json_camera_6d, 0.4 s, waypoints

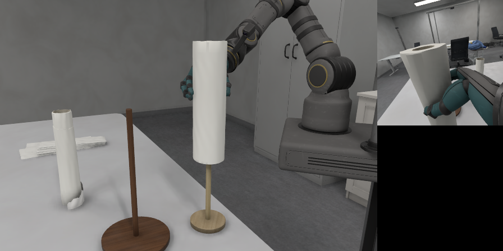R 42 -68 623, 9 77 -64, -99 3 -11, 60, tips 13 4 105, 18 77 105, 3 76 106. Camera 406, 0 -96 -27
{"arm": {"position": [0.042, -0.068, 0.623], "rotation": [0.063, -0.643, -0.763, -0.994, 0.028, -0.106], "gripper": 0.060, "thumb": [0.013, 0.004, 0.105], "index": [0.018, 0.077, 0.105], "middle": [0.003, 0.076, 0.106]}}

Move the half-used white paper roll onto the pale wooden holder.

{"arm": {"position": [0.043, 0.017, 0.648], "rotation": [0.062, -0.640, -0.766, -0.994, 0.029, -0.104], "gripper": 0.045, "thumb": [0.013, 0.020, 0.105], "index": [0.017, 0.066, 0.106], "middle": [0.004, 0.073, 0.105]}}
